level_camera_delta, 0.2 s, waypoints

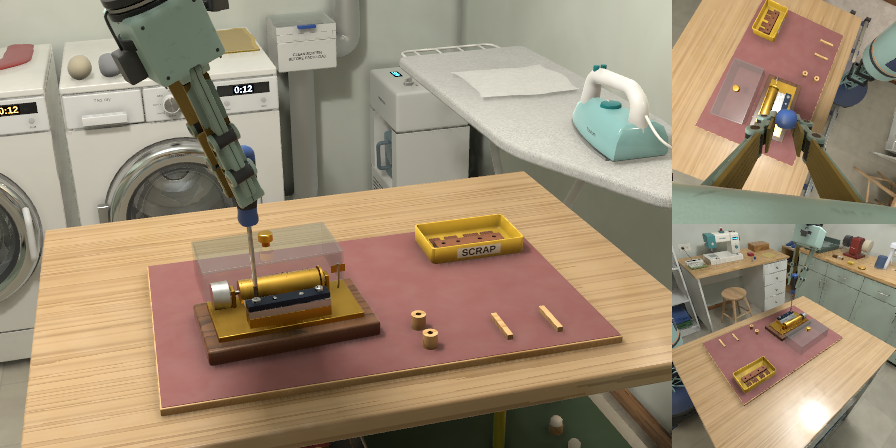R -133 405 1037, 32 94 13, 48 -4 -88, 30. Camera 652, -1 41 91, 100 3 0

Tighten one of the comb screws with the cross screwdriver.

R510500494500386501470
